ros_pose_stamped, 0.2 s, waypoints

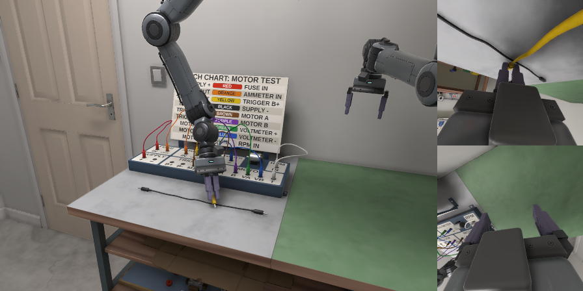R 369 -79 1121, 0 2 -100, 1 -100 -2, 94. L -64 270 891, -37 -38 -85, 71 -70 0, 11. Base. Camera -732 -156 1353, 80 49 -34, 52 -85 1
right_pose: {position: {x: 0.3693, y: -0.0787, z: 1.1214}, orientation: {x: -1.000, y: -0.007, z: -0.002, w: 0.010}}
right_gripper: {position: 0.0940}
left_pose: {position: {x: -0.0643, y: 0.2696, z: 0.8909}, orientation: {x: 0.887, y: 0.371, z: -0.255, w: 0.108}}
left_gripper: {position: 0.0115}
base: {forward: 0.0000, left: 0.0000, turn_left: 0.000}

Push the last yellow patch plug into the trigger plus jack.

right_pose: {position: {x: 0.3688, y: -0.0787, z: 1.1208}, orientation: {x: -1.000, y: -0.004, z: -0.002, w: 0.008}}
left_pose: {position: {x: -0.0610, y: 0.2834, z: 0.9209}, orientation: {x: 0.903, y: 0.359, z: -0.221, w: 0.089}}
left_gripper: {position: 0.0001}
base: {forward: 0.0002, left: -0.0002, turn_left: 0.000}
